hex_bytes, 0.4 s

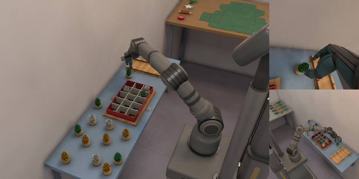R -33 890 1234, 0 100 0, -36 0 93, 22, tips 13 16 105, 12 64 106, 5 36 62. Base. Camera 966, 0 65 76, 100 0 0

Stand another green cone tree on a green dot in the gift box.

80B7EF90E8027FF678BA8800800800800800800800800800800800800
